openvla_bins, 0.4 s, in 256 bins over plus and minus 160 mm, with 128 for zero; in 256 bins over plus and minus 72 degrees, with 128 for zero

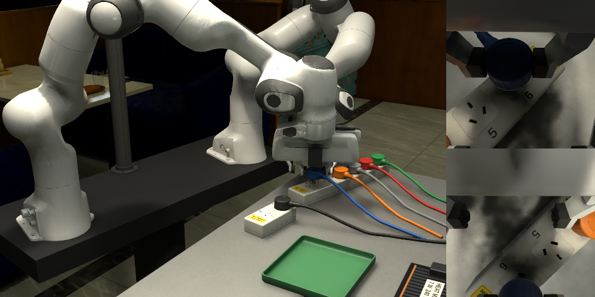R 220 53 1352, 6 85 52, 99 3 -15, 36. L 223 53 1428, -9 94 -34, -99 -4 15, 80. Camera 588, -2 -94 -34

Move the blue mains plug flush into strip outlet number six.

128 131 129 128 128 128 0 128 128 128 128 128 128 255
